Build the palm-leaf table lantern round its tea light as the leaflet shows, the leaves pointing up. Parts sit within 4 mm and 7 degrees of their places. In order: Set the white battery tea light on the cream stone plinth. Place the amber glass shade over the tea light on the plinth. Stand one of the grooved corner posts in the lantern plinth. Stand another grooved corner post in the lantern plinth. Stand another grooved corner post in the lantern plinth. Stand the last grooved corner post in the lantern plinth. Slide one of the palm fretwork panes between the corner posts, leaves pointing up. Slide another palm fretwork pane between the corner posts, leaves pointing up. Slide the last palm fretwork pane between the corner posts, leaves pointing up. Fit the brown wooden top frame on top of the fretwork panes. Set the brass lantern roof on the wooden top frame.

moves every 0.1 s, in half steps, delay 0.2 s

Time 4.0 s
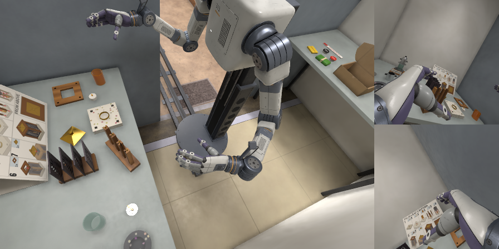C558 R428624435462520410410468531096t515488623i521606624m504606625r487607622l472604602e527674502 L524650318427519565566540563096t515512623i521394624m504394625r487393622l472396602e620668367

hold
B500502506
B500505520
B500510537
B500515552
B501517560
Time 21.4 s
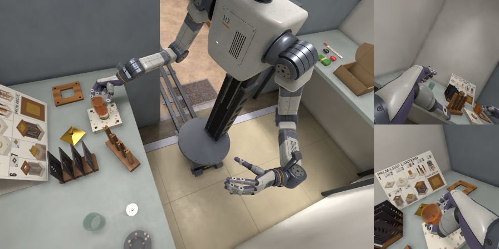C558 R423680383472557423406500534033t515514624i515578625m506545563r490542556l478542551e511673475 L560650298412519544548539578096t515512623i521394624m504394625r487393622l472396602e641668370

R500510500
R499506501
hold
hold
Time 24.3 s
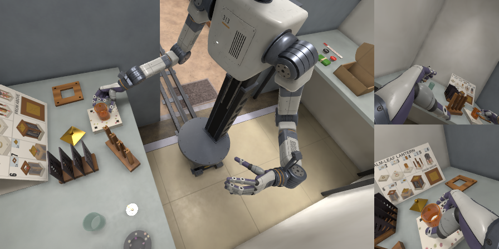C558 R423691383473559424406500534047t515505624i515588625m506544570r490540561l478540555e514674473 L560650298412519544548539578096t515512623i521394624m504394625r487393622l472396602e641668370

R500432500r500500502l501500502e473492507
R501424499r500500502e473490501
R501418499r500500502e470490495
R500418500e468490493
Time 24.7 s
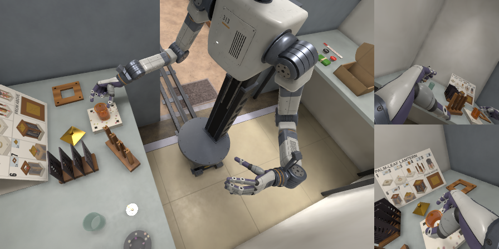C558 R423682383473559424406500534046t515505624i515588625m506544574r490540563l479539559e510673474 L560650298412519544548539578096t515512623i521394624m504394625r487393622l472396602e641668370

R499418499e465490490
R499426499
R500438500
R500454500
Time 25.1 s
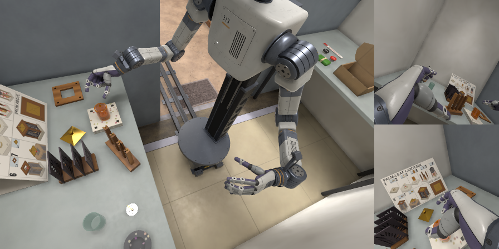C558 R423663383473559424406500534047t515505624i515588625m506544574r490540566l479539559e503671473 L560650298412519544548539578096t515512623i521394624m504394625r487393622l472396602e641668370

R500468500
R500482500
R500490500
R499494499
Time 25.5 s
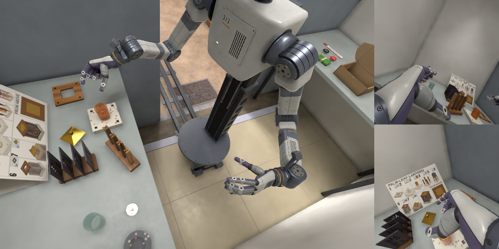C558 R423652383473559424406500534047t515505624i515588625m506544574r490540566l479539559e499669470 L560650298412519544548540578096t515512623i521394624m504394625r487393622l472396602e641668370

hold
R500500500
hold
B500500501
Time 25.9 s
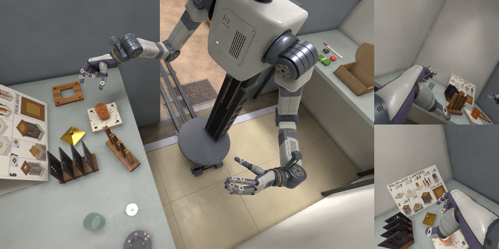C558 R423651383473559424406500534047t515505624i515588625m506544574r490540566l479539559e498669470 L560650298412519544548540578096t515512623i521394624m504394625r487393622l472396602e641668370

B500500508
B500500520
B500500535
R501500499 B500500549
B500500560
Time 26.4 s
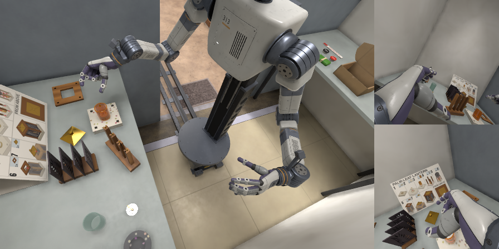C558 R424651377476559423405500530047t515505624i515588625m506544574r490540566l479539559e497669467 L565650297411519540545540580096t515512623i521394624m504394625r487393622l472396602e642668372

B500500568
B500500572
B500500573
B500500572
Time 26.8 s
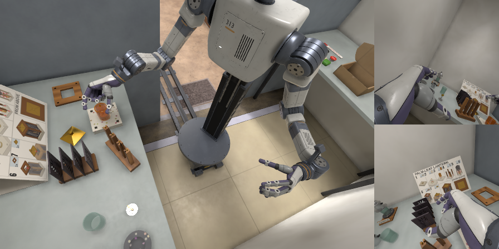C558 R437651348490559420401500512047t515505624i515588625m506544574r490540566l479539559e492669452 L590650296405519523529539587096t515512623i521394624m504394625r487393622l472396602e651668383

B500500567
B500500559
B500500548
B500500534
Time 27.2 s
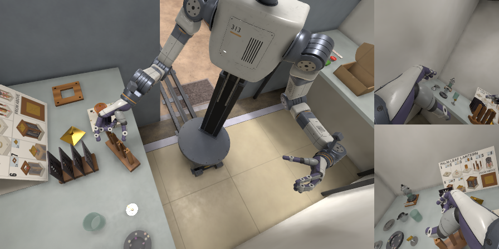C558 R456651320507559419400500491047t515505624i515588625m506544574r490540566l479539559e488669432 L617650301402519503510539591096t515512623i521394624m504394625r487393622l472396602e659668398

B500500520
hold
hold
hold
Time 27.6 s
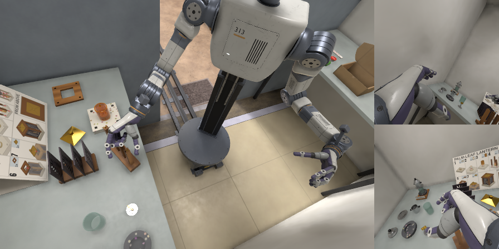C558 R467651309514559420402500482047t515505624i515588625m506544574r490540566l479539559e488669422 L629650304402519494502539592096t515512623i521394624m504394625r487393622l472396602e662668407

hold
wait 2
Rt500499500i500502500m500500502r500500501
Rt500495501i502507501m499501517r500499509l500499503
Rt500489500i504512500m498519539r498507535l501498520
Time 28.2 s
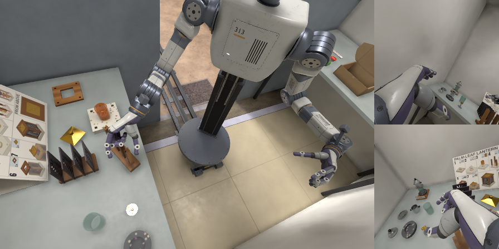C558 R466651309514559420402500482047t515505624i515588625m506544574r490540566l479539559e488669422 L628650304402519494502539592096t515512623i521394624m504394625r487393622l472396602e662668407

Rt500486498i505511499m498552546r496537553l498518543
Rt500488498i504510498m499555533r495562544l493554543
Rm500543512r498553521l491563522
Rm500520500r502532502l495543501
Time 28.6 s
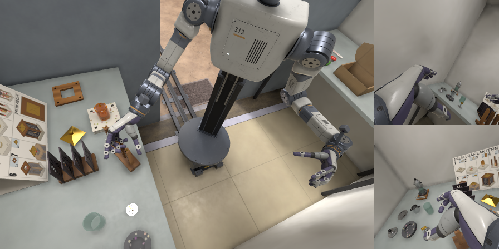C558 R466651309514559420402500482081t515493624i520601625m504575621r487558613l479544594e488669422 L628650304402519494502540592096t515512623i521394624m504394625r487393622l472396602e662668407

Rm500508499r502514498l499519493
Rt500504501i500497501m500498499r501500499l501494502
R496500504501498501500t500512502i500488502m500488500r500490499l501486505
R491502511501494501500t500516501i500489501l501492504
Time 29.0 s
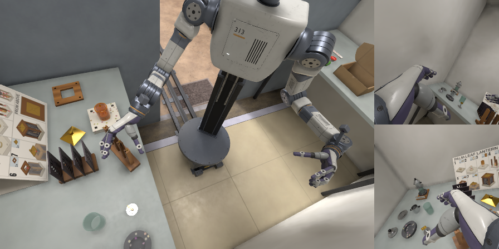C558 R466651309514559420402500482096t515487623i521606624m504606625r487604622l472600604e488669422 L628650304402519494502540592096t515512623i521394624m504394625r487393622l472396602e662668407

R483506520504490501500t500513500i500488500m500488500r500489500l500487502
R476508527506488503500t500510500i500491500m500488500r500488500l500488500
R470510532507484504500t499513500i500489500m500488500r500488500
R467510538510482504500t500514500i500489500m500488500r500488500l500491499
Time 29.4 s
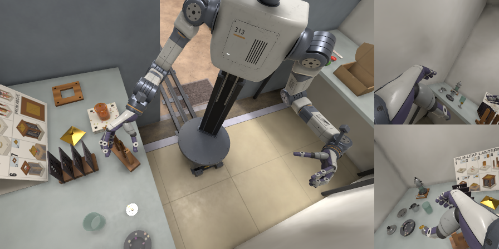C558 R464652312518561423403499477073t515504624i521591626m504591625r487591622l473584610e486668425 L628650304402519494502539592096t515512623i521394624m504394625r487393622l472396602e662668407

R463510542511480506500t500511500i500490500m500488500r500488500l500496500
R463510542508480506500t500509500i500489500m500488500r500488500l500495500
R464512544510480504500i500491500m500496500r500496500l500501500
R464512544510478504500t500504499i500497499r500497500l500499500e450452560
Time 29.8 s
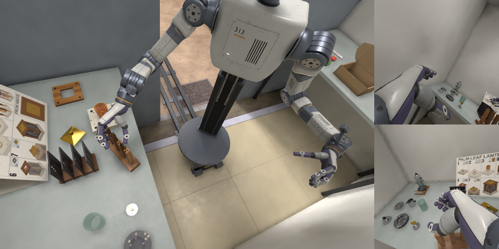C558 R457654321525567430407498464044t515518625i521578626m504576625r487575622l472573609e476663436 L628650304402519494502539592096t515512623i521394624m504394625r487393622l472396602e662668407

R463510542510478507500t500501500i500496500m500497500r500498500l500498500e451446559
R463510542510480507500t500501500i500498500m500498500
R463512542510480504500t500506499i500495499m500497499
R463514542510480504500t500501500i500499500m500499500
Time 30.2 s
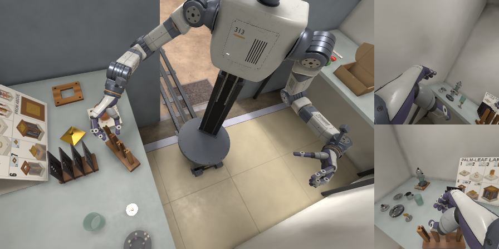C558 R450657330533573440414497449034t515522624i521571625m504571625r487570622l472571609e466653449 L628650304402519494502540592096t515512623i521394624m504394625r487393622l472396602e662668407

R464512541510480504500t500505499i500497499m500498499
R469510536510480504500t500499500i500501500m499500500
R473508532507484504500t500506499i500497500m500499500
R476506527507486504500t500499500i500501500m500501500
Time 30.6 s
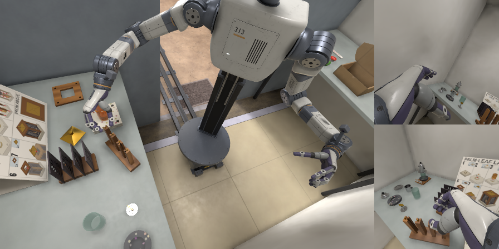C558 R443659340539578450422498437027t515526624i521568625m504569625r488569622l472570609e460642458 L628650304402519494502540592096t515512623i521394624m504394625r487393622l472396602e662668407

R481506521506488503500t500505499i500498500m500499500
R486504517504492501500t500498500i500501500m500500501
R490504513501494501500t500504500i500498500m500499500
R493504510501496501500t500497501i500501500m500499500
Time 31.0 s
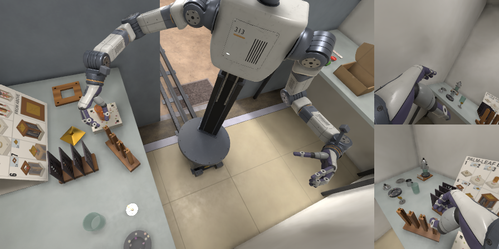C558 R438661345541581458429499429024t515529623i521567625m504569625r488569622l472570609e456635463 L628650304402519494502540592096t515512623i521394624m504394625r487393622l472396602e662668407

R494502506503498500500t500497501
R496500504501498501500
hold
hold
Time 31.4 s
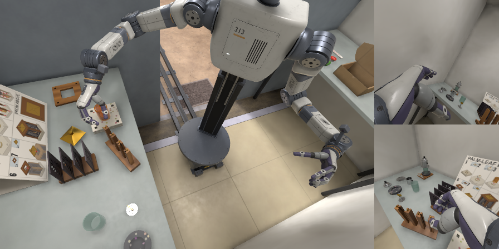C558 R436661347542582460431500428026t515527624i521568625m504568625r488569622l472570609e456633464 L628650304402519494502540592096t515512623i521394624m504394625r487393622l472396602e662668407

hold
R503514497
R506530494
R507542490501500499500
R509548489
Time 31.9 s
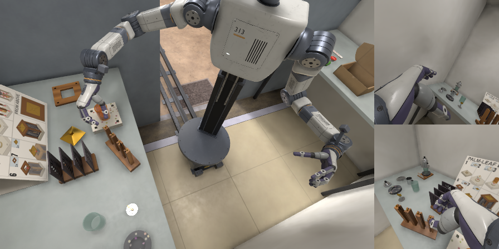C558 R437663347541582460431499427027t515526624i521568625m504568625r488569622l472570609e456634464 L628650304402519494502540592096t515512623i521394624m504394625r487393622l472396602e662668407

R509540492
R507530496t500504500i500497500m500496500r500495500l500495500
R504520496
R503516497t500504500i500497500m500495500r500495500l500495500
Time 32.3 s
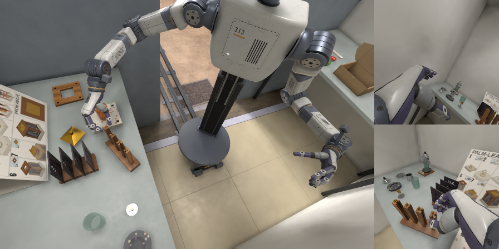C558 R438672345542582461431501427027t515526624i521568625m504568625r488569622l472570609e458638462 L628650304402519494502539592096t515512623i521394624m504394625r487393622l472396602e662668407

Rt500504500i500497500m500495500r500495500l500495500
Ri500497500m500495500r500495500l500495500
R500500500t500504500i500497500m500495500r500495500l500495500
Rt500499500i500497501m500501500r500495500l501495500
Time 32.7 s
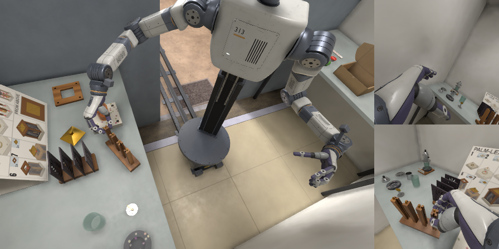C558 R439675345542582461431500427018t515530624i521564625m504562625r487563622l472564609e459640461 L628650304402519494502539592096t515512623i521394624m504394625r487393622l472396602e662668407

Ri500496501r500495500l501495500
Ri500497500r500495500l500495500
R500500500t500509498i500498499m500496499r500499500l500499500
R500494500t501516496i500496498m500494499l500501500
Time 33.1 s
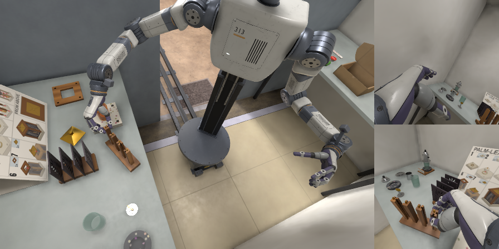C558 R439675345542582461431500427017t515530625i521561626m504562626r487556622l473557609e459640461 L628650304402519494502540592096t515512623i521394624m504394625r487393622l472396602e662668407

R500486500t502520494i500493497m500493498
R500480500i500491497
R500478500i499490497m501492497r500499500
R497476500500502500500
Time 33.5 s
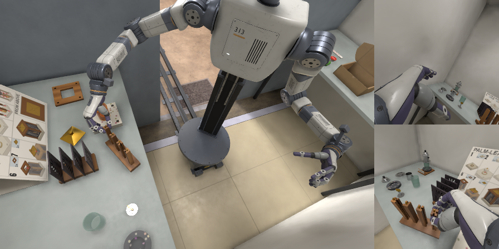C558 R439674345542582461431500427013t515533624i521561626m504561626r487555622l472557609e459639461 L628650304402519494502539592096t515512623i521394624m504394625r487393622l472396602e662668407

R493474501500506500500
R479472504500518500500
R465472507500530500500
R457476508500536500500
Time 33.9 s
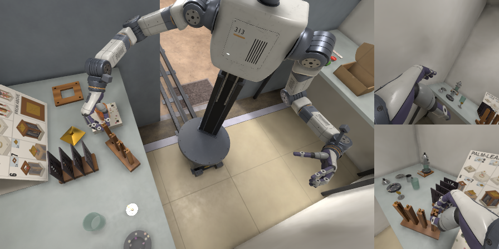C558 R439669345541582460431500428013t516533624i520561626m504561626r487554622l472557609e458637462 L628650304402519494502539592096t515512623i521394624m504394625r487393622l472396602e662668407

R457482508501536501500
R456484507500536503500
R457486508499536501500
R462486512500538500500
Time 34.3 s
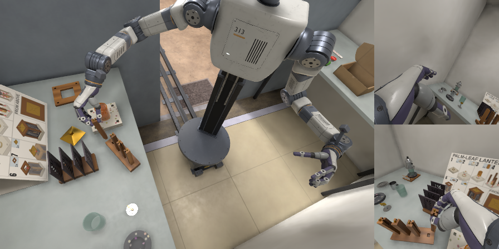C558 R429663346530582452415500448013t516533624i520561626m504561626r487554622l472557609e459639462 L628650304402519494502540592096t515512623i521394624m504394625r487393622l472396602e662668407

R464488515500538500500
R467490515500538500500
R469492517501538501500t500516495i500490496e506514486
R470492518501536501500
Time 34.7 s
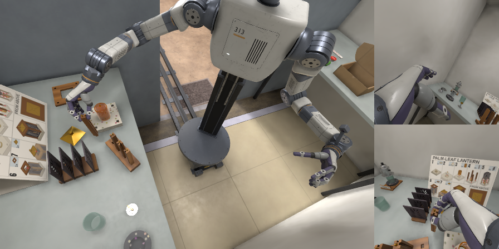C558 R420661349515582445404500473013t516533624i520561626m504561626r487554622l472557609e461643459 L628650304402519494502540592096t515512623i521394624m504394625r487393622l472396602e662668407

R472494520500536503500
R476496521500538500500
R479496524500538500500
R481498527501536501500
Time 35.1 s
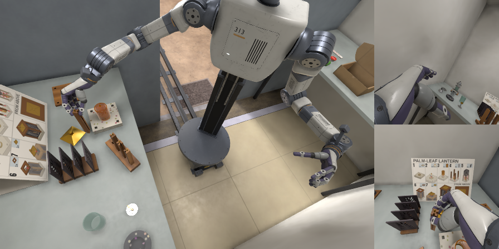C558 R413659353499582443400499500013t515533624i521561625m504561626r487554622l472557609e462646456 L628650304402519494502539592096t515512623i521394624m504394625r487393622l472396602e662668407

R483500528501536501500
R486500528500538500500e504510484
R487502530500538500500
R490502532501536501500
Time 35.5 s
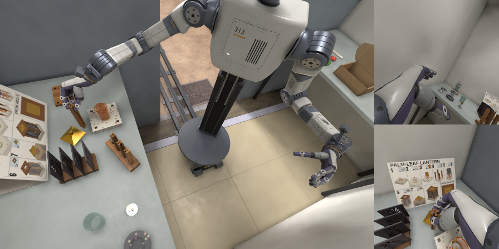C558 R408658358483582446404499528013t515533624i521561625m504561626r487554622l472557609e464650452 L628650304402519494502539592096t515512623i521394624m504394625r487393622l472396602e662668407

R493504535501536501500
R494506537500538500500
R495506538500538500500
R497508540500536500500
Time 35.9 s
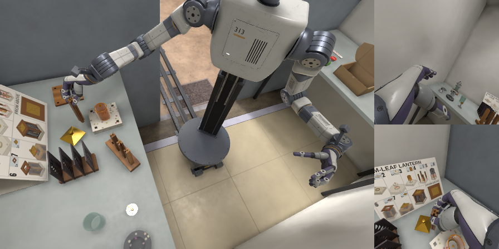C558 R406659366468582452415498553013t515533624i521561625m504561626r487554622l472557609e466652449 L628650304402519494502539592096t515512623i521394624m504394625r487393622l472396602e662668407

R500510542501536501500e506508492
R501510544501538501500e507508493
R504512544500538500500t501516495i500491497m500492496e510510490
R505516542500536500500
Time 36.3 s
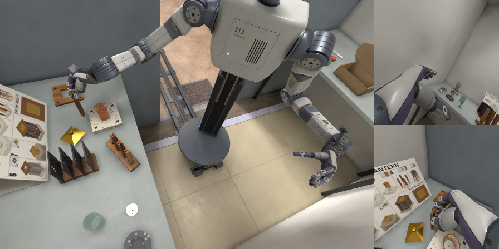C558 R405661375456582463433498574013t515533624i521561625m504561626r487554622l472557609e468655446 L628650304402519494502539592096t515512623i521394624m504394625r487393622l472396602e662668407

R504520538500532500500
R501522527500522500500
R498522513500510500500
R500516503500504500500
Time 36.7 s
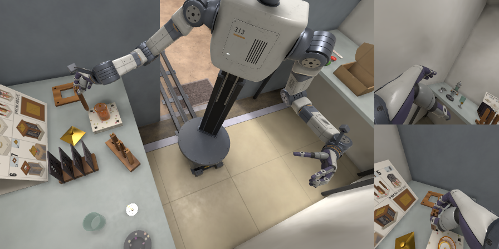C558 R405663383448582474452498588013t515533624i521561625m504560625r487554622l472557609e471658444 L628650304402519494502539592096t515512623i521394624m504394625r487393622l472396602e662668407

R500510500
R500504500
hold
hold
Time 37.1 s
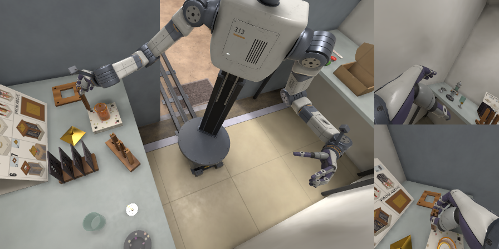C558 R405667386447582478459498591013t515533624i521561625m504560625r487554622l472557609e472659444 L628650304402519494502540592096t515512623i521394624m504394625r487393622l472396602e662668407

R500502500500494497500
R499504501501490496500
R499504501501492496500
R499502501500494494500
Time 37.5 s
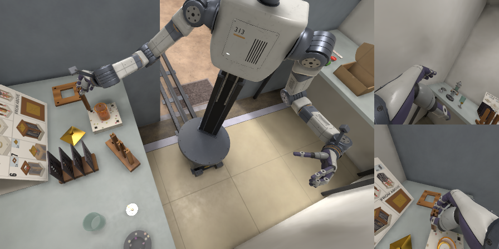C558 R405668386448582477458499591013t515533624i521561625m504560625r487554622l472557609e472659445 L628650304402519494502539592096t515512623i521394624m504394625r487393622l472396602e662668407

R500500500500496497500
hold
hold
hold
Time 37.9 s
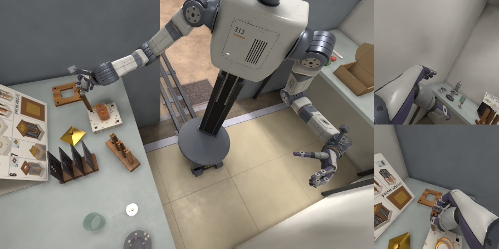C558 R405668386451584475454500589013t515533624i521561625m504560625r487554622l472557609e472659446 L628650304402519494502540592096t515512623i521394624m504394625r487393622l472396602e662668407

R500502500
R500506500499500499500
R501512501
R501516501
R500518500e501500507
